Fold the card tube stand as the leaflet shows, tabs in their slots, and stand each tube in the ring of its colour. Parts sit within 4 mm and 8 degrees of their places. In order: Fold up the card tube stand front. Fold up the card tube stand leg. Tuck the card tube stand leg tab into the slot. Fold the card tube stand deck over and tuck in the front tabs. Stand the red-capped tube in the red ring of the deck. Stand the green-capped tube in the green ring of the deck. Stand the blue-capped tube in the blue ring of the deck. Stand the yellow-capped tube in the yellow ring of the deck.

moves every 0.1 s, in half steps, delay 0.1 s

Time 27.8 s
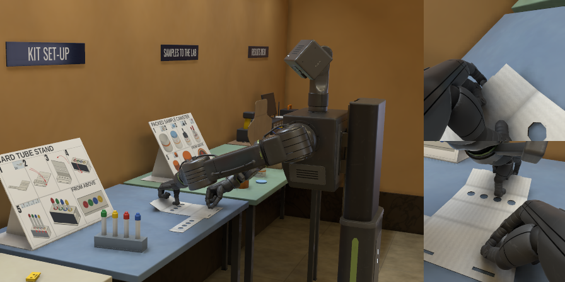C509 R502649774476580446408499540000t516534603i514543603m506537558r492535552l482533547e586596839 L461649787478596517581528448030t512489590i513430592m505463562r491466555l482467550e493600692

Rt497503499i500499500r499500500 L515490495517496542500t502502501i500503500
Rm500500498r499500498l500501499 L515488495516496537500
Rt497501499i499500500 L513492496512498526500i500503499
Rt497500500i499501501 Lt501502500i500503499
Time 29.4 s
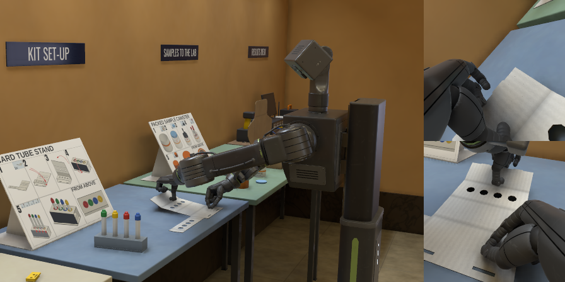C509 R502649774475580446408499540000t516534603i515543604m506537557r491534551l482534546e586596839 L457642785476595518571530437034t513492592i513428592m505463563r491466555l482467550e490593688

Rt498506498i501496498m500500497r500500498l500501498 L487482479483536495500t500504505i500497506
Rt497503499i500499499r500501498 L488486477484538499500t499505506i500496506
Rt496502500i499500500m500501498 L488488476482540499500i500496506
Ri499499500m500501500 L487488473482542499500t499506507i500497507
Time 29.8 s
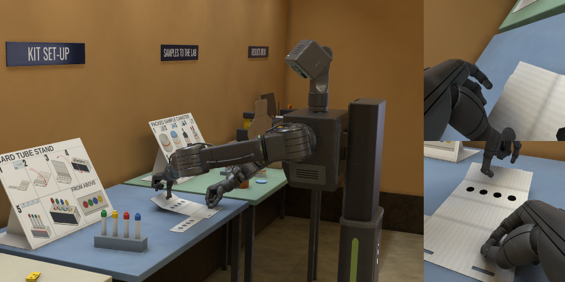C509 R502649774476580446408499540000t516535603i515544603m506537554r491535549l482535544e586596839 L455640782481597513556521420043t513498599i513422601m505463563r491466555l482467550e487586684

Rt497505498i500495499 L488488474482542499500t500503504i500497504
Ri500496499m500500499r500501499l500500499 L487488473482542499500t501508503i500494502
Rt497502499i500498500 L487490473484542499500t500503502i500496501
Rt497501500i500501500m499500500l501500500 L486490475484542501500t500507500i500494499
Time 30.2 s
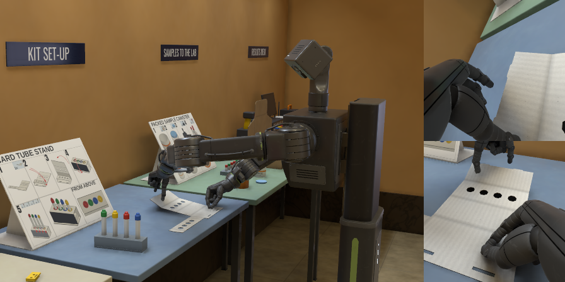C509 R502649774476580446408499540000t516534603i514543604m506538554r491536548l482535543e586596839 L453638777484598507535512407055t513506604i513415605m505463563r491466555l482467550e486580682

Rt497500500m500500502r500499501l501500502 L487494473484540501500i500496499
Rt497499500i499503501m500499503r500499502l501499502 L485498473484538501500t500504499
Rt497500500i499501501m500499503r500499503l500499502 L484502475487534502500e500502502
Rt497504499i500497499m500500501r500500501 L489504482491528503500
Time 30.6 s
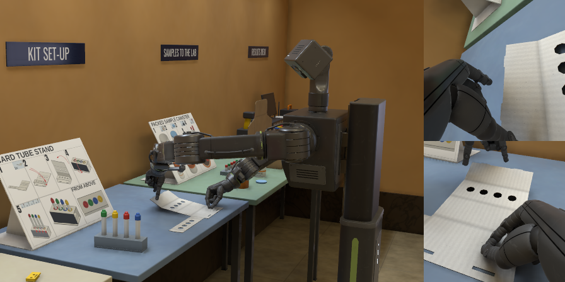C509 R502649774476580446408499540000t516535603i515543603m506537557r492535550l482534545e586596839 L450637773484599501514504401060t513511603i513412604m505463563r491466555l482467550e485579682

Rt498507498i501494498m500501499r500500499l500501499 L494502489496520501500
Rt498506498i501495498m500500498r500500498 L497500493
Rt497505498i500496499m500500498l500501498
Rt497503499i500497500m500500498r500501498
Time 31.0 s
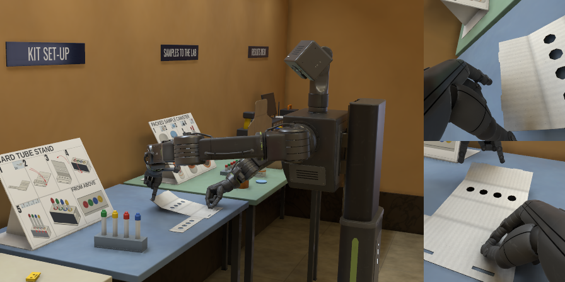C509 R502649774476580446408499540000t517535603i515543603m506537555r492535549l482535544e586596840 L449638771484599501505502400061t513511603i513412604m505463563r491466555l482467550e485579682

Rt497502499i500499500
R503516496t497502500r500501500
Rt497500500i499502500m500500501r500500501l501499501 L502502500
Rt496499500i499503501m500500503r500499502l501499502 L502508498498500502500
Rr500499503l501499503 L504516499
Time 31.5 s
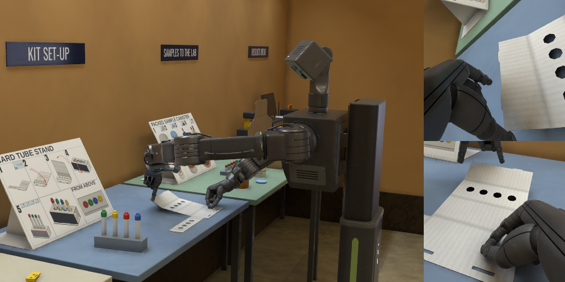C509 R502649774475580446408499540000t516535603i515544603m506537555r492535549l482534544e586596840 L449638771483599501505501400061t513511603i513412604m505463563r491466555l482467550e485579682

Rt497501500i500499501m500500502 L505522497
Rt497506499i500495499r499500500l500501500 L507522497498500502500
Rt497508498i500494498m500500498r500500498l500500498 L513516494
Rt497506498i500497498l500500498 L520506491499500504500
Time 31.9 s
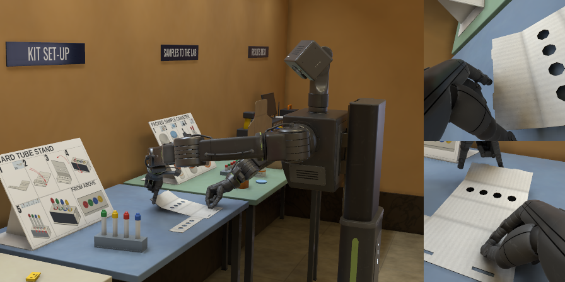C509 R502649774475580446408499540000t516535604i515543604m506537557r491535550l482534545e586596840 L450642771483598499505500400061t513511603i513412604m505463563r491466555l482467550e486581682

R503516496t497503499i500499500m500500498r500501498l500500498 L524500488503500507500
Rt497501499i500501500l500501499 L529494487504500509500
R503514496t497499500m500500501r500500501l500500501 L533492486504500511500
Rt496499500i499502501m500500502r500499502 L539488485504502513500i502500500
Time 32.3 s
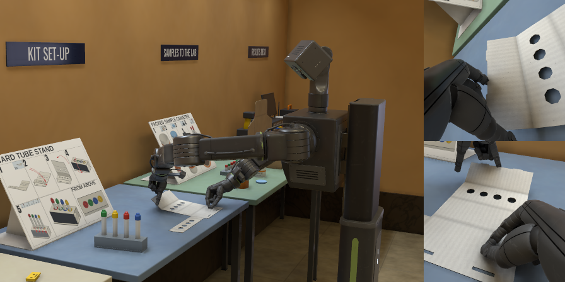C509 R502649774476580446408499540000t517535603i515543603m506537555r492536549l482534544e586596840 L454641769478598501505502400061t513511603i511411603m505463563r491466555l482467550e485578677

Rt496500500i499501501r500499502l501499502 L544488483504502511500e497478469
Rt497504499i500497500 L548490482i503500501
Ri500497499m500500498r500501499l500501499 L548496480499500496500
Rt497504499i500498500r500501498 L548500480494500487500i503500500
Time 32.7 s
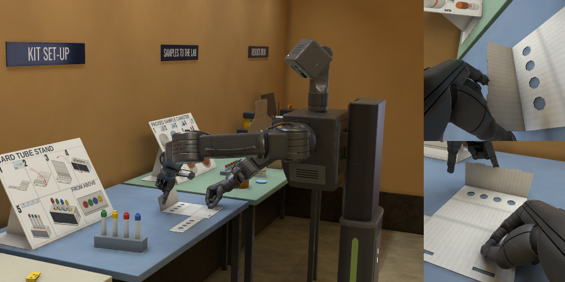C509 R502649774476580446408499540000t516534603i514543604m506537556r492535550l482534545e586595839 L461639766474596503505504400061t513511603i512411604m505463563r491466555l482467550e484576672

Rt497502499i499500500 L546506482490500478500i503500500
Rt497500500i500501501m500500501 L544510483488500476500
Rt497499500i500502501r500499501l501499501 L539516485488500474500i502499500
Ri500503501m500500502r500499502l501499502 L533520488490500476500
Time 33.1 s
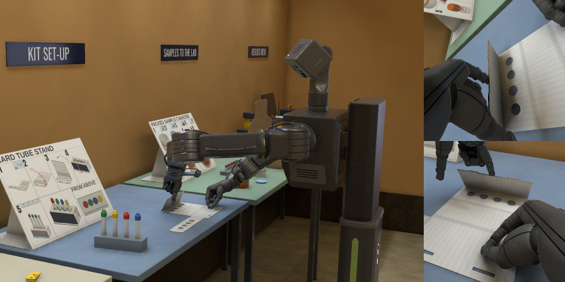C509 R502649774476580446408499540000t516534603i515543604m506537556r492535549l482534545e586595839 L469641763486599497506498400061t513511603i513411604m505463563r491466555l482467550e484575671

Rt496498500i499504501m500499503r500499503 L526522490491500480500
Rt496498501l500500502 L519522493493500484500
Rt496500500i499502501r500500502 L513516494496500489500
Rt497504499i500498500r499500500
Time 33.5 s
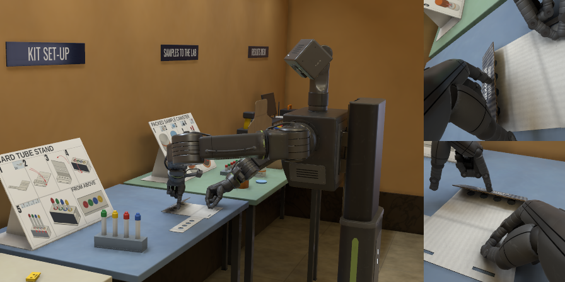C509 R502649774476580446408499540000t516534603i515543603m506536558r492534552l482534547e586595839 L473644762496600493505493400062t513511603i514410603m505463563r491466555l482467550e485577671

Rt497505498i500496499m500500498r500500498l500500498 Li501501500
Ri500497499 Li501502500
Rt497503499i500499500m500500497r500500498
Rt497502499r500501498l500501499 Li500503501
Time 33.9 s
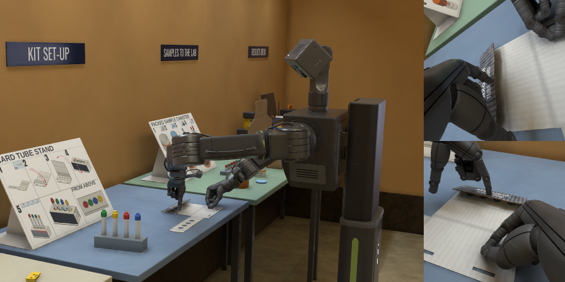C509 R502649774476580446408499540000t516534603i514543603m506536556r492534550l482534545e586595839 L473644762497600493505493400062t513511603i514410603m505463563r491466555l482467550e485578671

Ri500500501m500501499 Li500505502
Rt497501500r500501500 Li500507502
Rr500500501 Li500508502
Rt497501500i499502500m500500501l501499501 Li500508502
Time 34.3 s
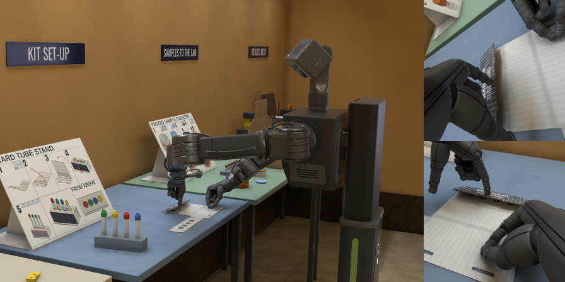C509 R502649774475580446408499540000t516534603i515542604m506537555r492535549l482535545e586595839 L473644762497600493505493400059t513511603i513414604m505463563r491466555l482467550e485578671

Rt497500500i499503500m500500502r500499501 Li500507502
Rt497499501i499503501r500499502l500499502 Li500506502
Ri499503501m500500502l500500502 Li500506501
Rt497502499i500499500l500500501
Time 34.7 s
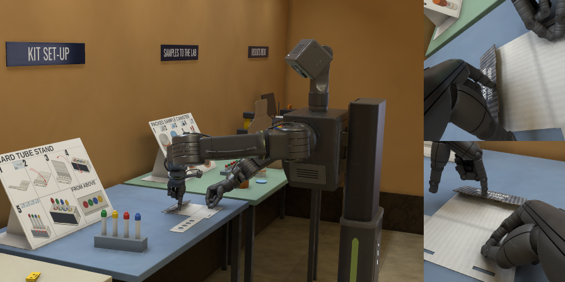C509 R502649774476580446408499540000t516535603i514544604m506537557r492534551l482533547e586595839 L473644762497600493505493400057t513511603i513420606m505463563r491466555l482467550e485578671

Rt497500499i499500500m500499500
Rt497499500i499501501r500500499 Li501501500
hold
Rt498504499i501498499m500500499l500500499
Rm500501498r500501498l500501498
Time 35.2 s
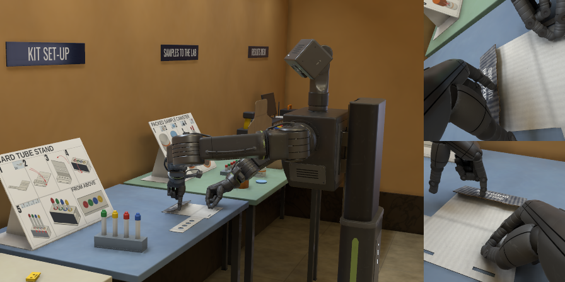C509 R502649774476580446408499540000t517535603i515544603m506537556r492535550l482534545e586595839 L473644762497600493505493400056t513511603i513422606m505463563r491466555l482467550e485578671

Rt497502500i500499500
Rt497503499
Rt497505498i500496499m500500499r500501499l500500499 L494492501501500504500
Rt497503499i500498499m500500498 L485482505506500511500i500501501
Rt497501500i499500500m500500499 L467470512509500518500
Rt497500500i499501501m500500501l501500500 L452464518510500522500e499480508
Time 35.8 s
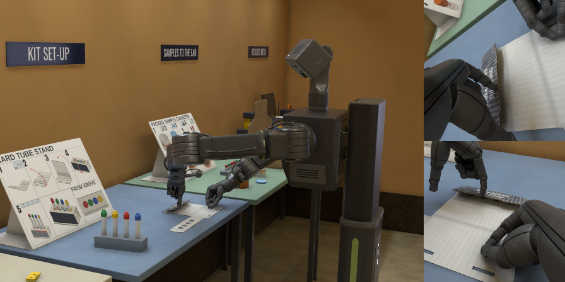C509 R502649774476580446408499540000t516534603i515543603m506537554r492536549l481534544e586595839 L472643762494600495505495400056t513511603i514422606m505463563r491466555l482467550e485576671

Rr500499501l501500501 L444456516507502518500i499500500
R502516498m500500502 L445446510503504509500t500496501i500502500
Rt497499500i499503501r500499502l500500502 L460436485500510498500t500497501i500494499
Rm500499502l500499502 L483434450499518492500t500496501
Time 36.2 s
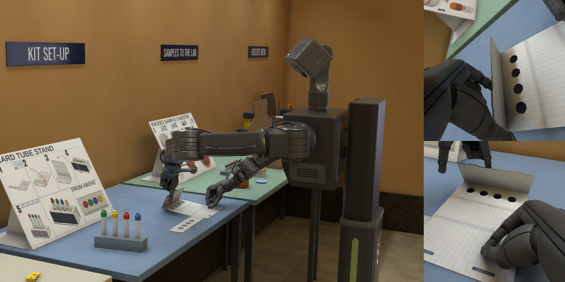C509 R502649774476580446408499540000t516534603i514543604m506537556r492535550l482534545e586595839 L463635765485599498504499400053t513509604i513423607m505463563r491466555l482467550e484573672

Rt497498501i499504501m500499502r500500502 L509454416500524490500t500495501i500498499m500500499
Rt497499501m500500502r500500502 L527482393500528490500t500487502i500511501m500500498r500500499l500500499
Rt497501500i500501501 L540506381500530490500t500497500i500500499m500500499r501500500l500500501
Rr499500500 L545520374498530489500t500498496i500501493r500500501l500500501
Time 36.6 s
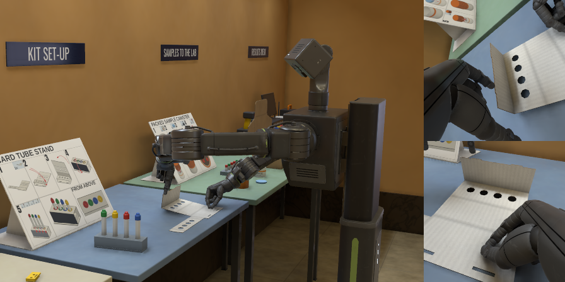C509 R502649774476580446408499540000t516535603i514544604m506537558r492535552l482533547e586595839 L464628752490600500491499400044t513500606i513424607m505463562r492466555l482467549e486573657

Rt497499500i499501501m500500499 L547524374498530489500t500496491m500500501r500500501
Ri499503501r500500499 L549526375498530489500t499497493i499503493
Rt497499500 L546530378498530489500t500494490i500507490e541516406
Rt497498501i499504501m500500501r500500501 L546538382498528489500i500504494e541512418
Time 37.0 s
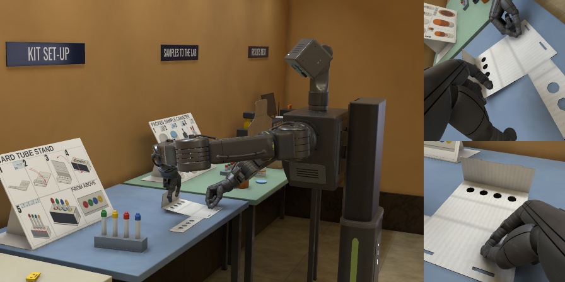C509 R502649774476580446408499540000t516534603i515543604m506537558r492535552l482533547e586595839 L472632731495600501474499403039t513496598i513425598m505463562r492466556l482467550e492576639

Rl500500501 L537550395500520490500t500496494i500504495
Rt497500500i499502501 L531562408501512492500t500496499i500502500
Rt497500500i500501501r500500499l501500500 L521564429503504494500t500490499i501510497m500500498r500500498l501500498
Rm500500499 L515554448503502496500t500498499i500502499m499500500r500500499l501500500
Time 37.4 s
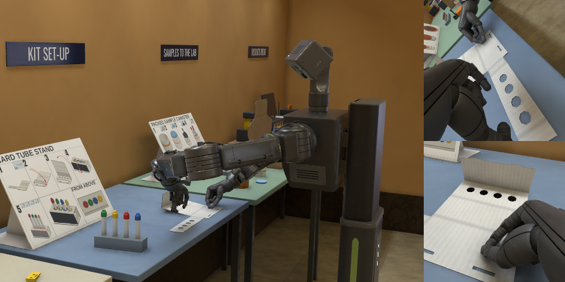C509 R502649774476580446408499540000t516534603i514543604m506537559r491535553l482533548e586596839 L478640714500600502463502407030t513490592i513432592m505463562r492466556l482467550e499579627

Rl500500499 L510536469m500500501
Rt497499500i499502501 Lm500500501r500500501
Ri499503501
Rt497498501i499504501m500500501r500500501 L500502500500500500500i500499500
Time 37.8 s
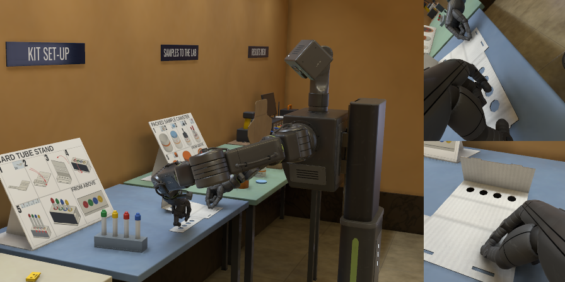C509 R502649774476581446408499540000t516534603i515543604m506537558r492534551l482533547e586596839 L479646708501600503463503407028t513489591i513433591m505463563r492466555l483467550e501581625

Rt497499501i499503501l501500501
Rt497501500i500501501
Rt497503499i500498500m500500498r500500499l500501499 L500502500
Rt497501499i499500500r500500498 L500512500
Rt497500500i499501500 L502522500502500498500
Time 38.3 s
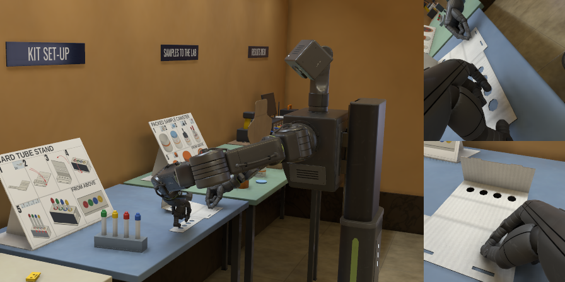C509 R502649774476580446408499540000t516534603i515543604m506537557r492535551l482534546e586596839 L479647708501600503463503407029t513489591i513432591m505463563r492466556l483467550e501581625

Rt497500500i499502501 L502528500
Rt497502500i500500501 L502528500
Rt497505499i500497499l501500499
Rt497503499i500499499m500500498r500501498 L502510500
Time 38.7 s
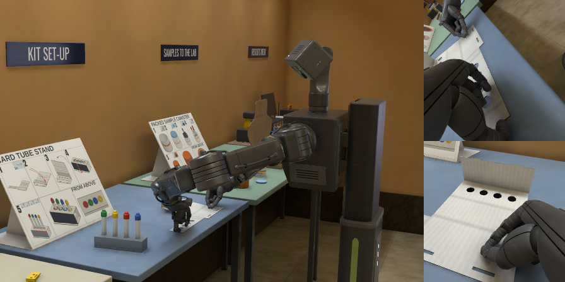C509 R502649774476580446408499540000t516534603i515543604m506537557r492534551l482534546e586596839 L479651708502600504463504407029t513489591i513432591m505463563r492466556l483467550e501583626

Rt497501499i500501500 L505502507
Rt497500500i500501501m499500500r500500499 L506500511
Rt497501500i500500501r500500501 L504500511
Rt497506499i500496499 L503498507498500502500
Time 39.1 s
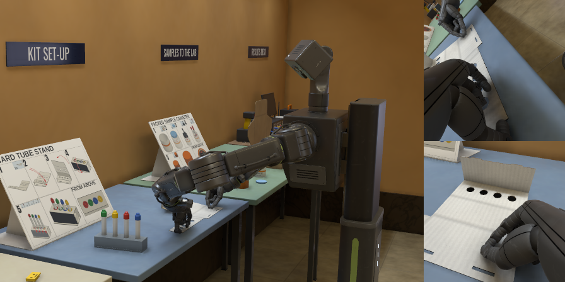C509 R502649774476580446408499540000t517534603i515543604m505537556r492535549l482534545e586596839 L480652710502600504463504407029t513489591i513432591m505463563r492466556l483467550e500583626

Rt497505499i500497499m500501499r500501499l500500499 L503494505489500504500
Rt497502499i499500500 L505490507480500509500
Rt497500499i500501500 L506490509472500511500e477474528
Ri499502501m500499501r500499501l500500501 L506488513469500513500e474474534
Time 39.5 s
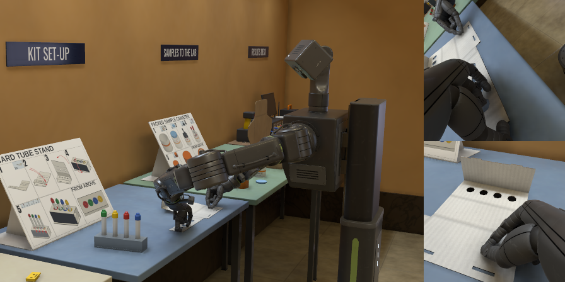C509 R502649774476581446408499540000t516534603i515543603m505538555r492536549l482534544e586596839 L480651710498600495463495407030t513490591i513432591m505463563r492466556l483467550e499581628

Rt497500500m500499502r500499502l500500502 L504488513
Rt497503500i500499500 L504488511491500504500t499498499
Rt497506499i500497499m500500499r500500499l501500500 L502488511502500498500
Rt497505499i500498499l500501498 L502490511509500497500
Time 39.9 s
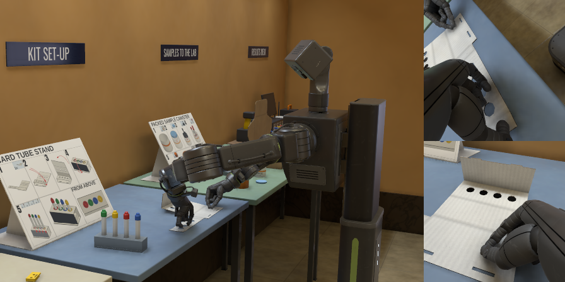C509 R502649774476580446408499540000t516534603i515543604m505537557r492535550l482534546e586596839 L481649711494599487463486408029t513489590i513432591m505463563r492466556l483467550e496579631

Rt497502499i500499500m500500498 L504492511511500496500
Rt497500500i500501501 L504494511511500496500
Ri499502501m500500501r500500501l500499501 L506494511511500494500t501500500
Rt497499500m500500502r500500502l501499502 L506494513511500494500
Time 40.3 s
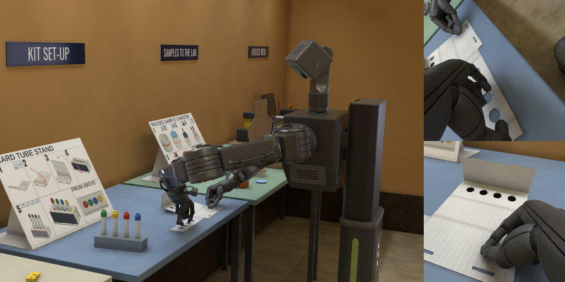C509 R502649774476580446408499540000t516534603i515543604m505537555r492535549l482535544e586596839 L481647714497600493463492407028t513489590i513432591m505463563r492466556l483467550e497580631

Rt496498500i499503501m500500503l501499502 L507498516511500496500
Ri499504501m500500503r500500502l500499502 L507502518511500496500
Rr500499502 L509506520511500496500
Rt497502500i500501501l500500501 L509510520511500496500
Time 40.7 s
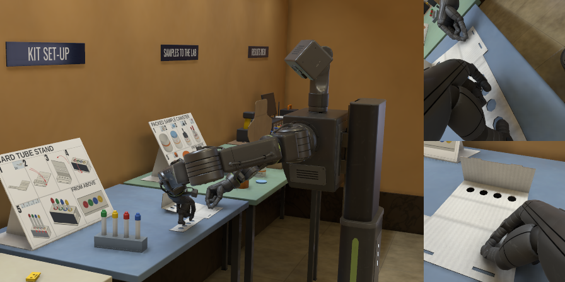C509 R502649774476580446408499540000t516534603i515543603m505537559r492534552l482533547e586596839 L483647716500600499463499407028t513489590i513432591m505463563r492466556l483467550e497581631

Rt497506499i500496499m500500499r500500499l500501499 L507514518511500496500
Rt498509497i501493497m500500497r500500498l501501498 L506516513509500497500
Rt497507498i500495498 L503512507
Rt497503499i500498500m500500497r500500498l500501498
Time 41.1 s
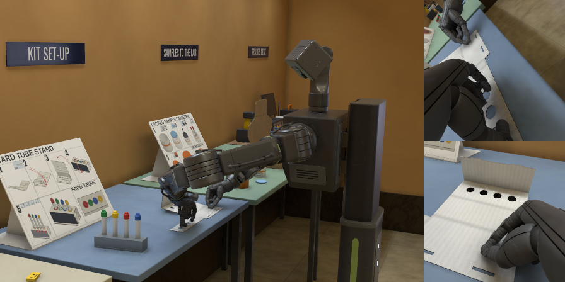C509 R502649774476580446408499540000t516535603i515543603m505537556r492534551l482534545e586596839 L484650719502600505463505407028t513489590i513432591m505463563r492466556l483467550e497583631

Rt497501500i500500501
Rt497500500i500502501m500500499r499501499
Rt496499500i499503501m500500501r499501500l500499501
Rt496498500m500500502r500500502l500499502
Ri499504501m500500503l501499502
Rm500500503r500500502l501499502
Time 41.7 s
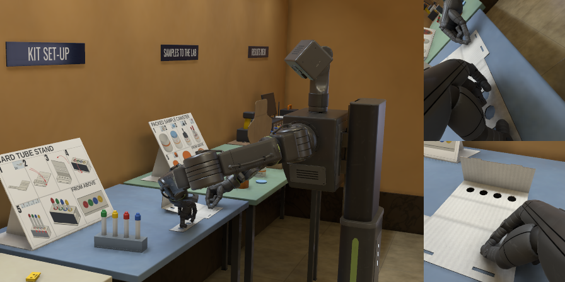C509 R502649774475581446408499540000t516534603i515543603m505537557r492534551l482534546e586596839 L484650719502600505463505407028t513489590i513432591m505463563r492466556l483467550e497583631

Rt496499500i499503501r500500502
Rt497504499i500498500r500500501
Rt498508497i501494498m500500498r500500498l500501499
Rt498509497i501493498l500500498
Rt497508497i500494498m500500497l500500498
Rt497507498i500496499r500500498l500500498
Rt497505499i500498499m500500498 L502500502
Rt497502499i500499500m500500498r500501498l500501499
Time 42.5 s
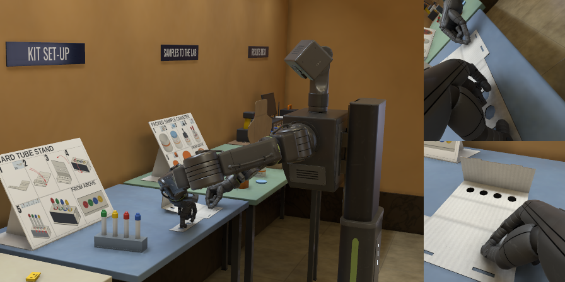C509 R502649774475581446408499540000t516534603i514542603m505537555r492534549l482534544e586596839 L484650719502600505463505407028t513489590i513432591m505463563r492466556l483467550e497583631

Rt497500500i500501501m500500499
Ri499502501m500500501r500501501l500500501
Rt496499500i499503501m500500502r500500502l500500502
Ri499504501m500500503r500499503
Rm500500503l501499502
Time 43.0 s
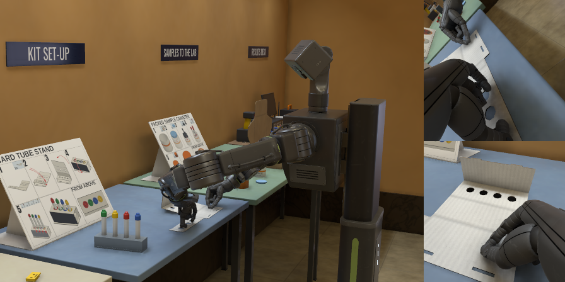C509 R502649774475580446408499540000t516534603i515543603m505537556r492535550l482534545e586596839 L484650719502600505463505407028t513489590i513432591m505463563r492466556l483467550e497583632

Rt497501500i500501501 L497496491500500498500
Rt497505498i500496499m500500499 L494490479i500501500
Rt498508497i501494498m500500497r500501498l500501498 L486490465t500497500
Rt497507498r500500498l500500498 L481496456t500492499i501509498m500500498r500500499l500500499
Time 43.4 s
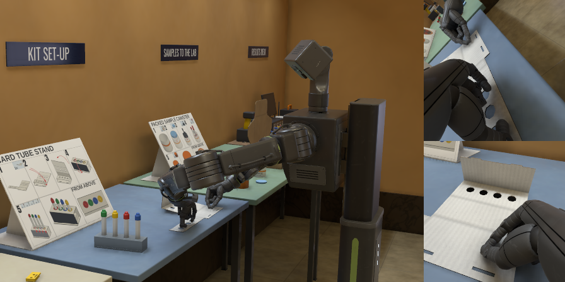C509 R502649774476580446408499540000t516534603i515543603m505537557r492534551l482533546e586596839 L483649717502600505463505407028t513489590i513433591m505463563r492466556l483467550e498583630

Ri500496499m500500498r500500498l500500498 L477502457493500503500t500498500i500503500m500500499r499500500l500501500
Rt497506498m500500498r500500498l500501498 L475506461482500507500t501495500i501504500m500500501r499500500
Rt497504498i500498499l500501499 L480504476480500509500t500499500i500504501m500500501r500500501
Rt497502499i499500500m500501499r499501499 L488502488t500499500r501500500
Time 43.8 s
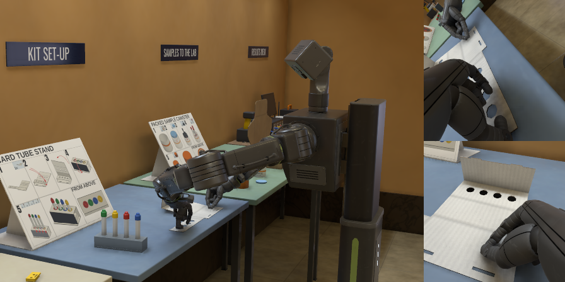C509 R502649774475581446408499540000t516534603i514543603m505537554r492535548l482534544e586596839 L479649710500600500463500407020t514483590i514438591m505463562r491467555l482468550e499582628

Rt497501500i500501501m500500501 Lt500499500i500504500
Rt497503499i500499500r500500501l500500501 Lt501497500i500502500l500499500
Rt497505498i500497499 Lt501496500
Rt497503499i500499500m500500499r500501500l500501500 Lt500493498i501507497m500500499r500500499l500499499
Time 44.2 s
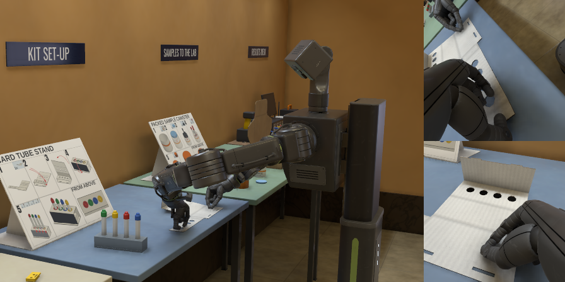C509 R502649774475581446408499540000t517534603i515543603m505537555r492535549l482534544e586596839 L478650709498600496463495407015t514481590i514443591m505463562r492467556l482467550e499581628

L502498500t500493498i501509497m500500498
Rt497504499i500498500 L504494501505500497500t500498499i500503499m500500499l500500499
Ri500499500 L508490499509500496500t500505501i499494502m500500501l500501500
Rt497502499l500499500 L510488500513500494500t499513502i498484502r500500501
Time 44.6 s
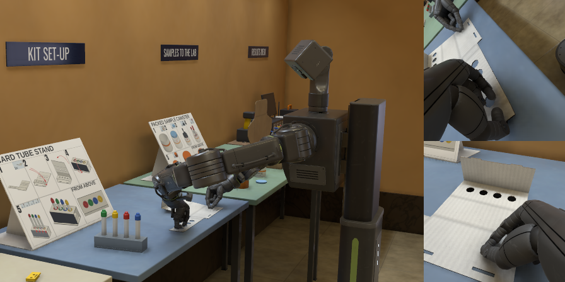C509 R502649774475580446408499540000t517534603i515542603m505537554r492536548l482535544e586596839 L478649709499600497463497407007t514475589i515449589m505463561r492467555l482467549e499582627

Rt496501500i499501501m500500501r500499500 L511490498513500496500t498512502i498485502l500500501
Rt496500500i499502501m500500502r500499501l501499501 L506494499509500497500t499509501
Rt496499500i499503501m500500503r500499502l501499502 Lt499504500
Rm500500503r500499502
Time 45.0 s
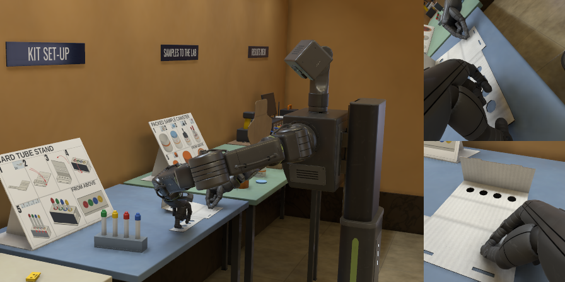C509 R502649774475581446408499540000t516534603i515542604m505537555r492535549l482534544e586596839 L480648709501600503463504407028t513488591i513433592m505463562r492467556l482467550e501582625

Ri499504501m500500503r500500502l500500502 L500498500t500501500
Rt497501500i500502501r500500502 Le498492502
Rt497505499i500498500m500500499r500501500
Rt497508498i500495498m500500497r500500498l500500498
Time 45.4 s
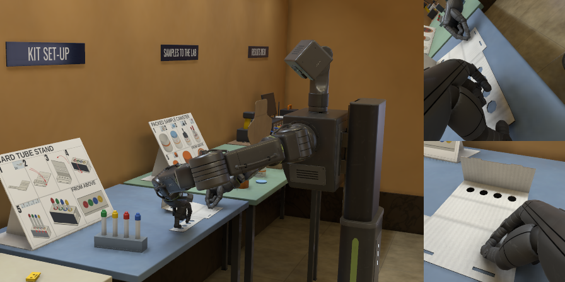C509 R502649774476581446408499540000t517534603i515543603m505537558r492535552l482534547e586596839 L480647709501600504463504407029t513489591i513432592m505463562r492467556l482467550e501581625

Rt497507498
Rt497503499i500498500m500500498r500500498
Rt497501500i500500501l500501499 L502506500
Rt497499500i500502501 L500516498
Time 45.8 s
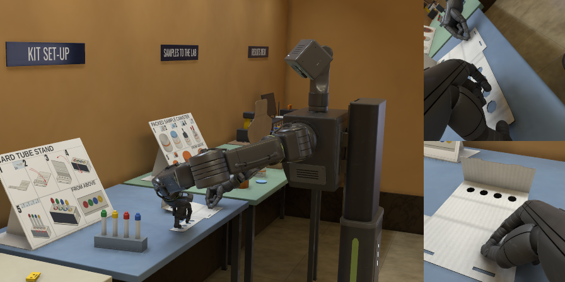C509 R502649774476580446408499540000t516534603i514543604m505537555r492535549l482534544e586596839 L480647709501600504463504407029t513489591i513432592m505463562r492467556l482467550e501581625

Rm500500501r500500501l501500501 L500522498
Rt496498500i499504501m500500503r500500502l501499502 L501526496500500498500
Rr500499503l501499502 L500520498
Rt496500500i499502501m500500502l500499502
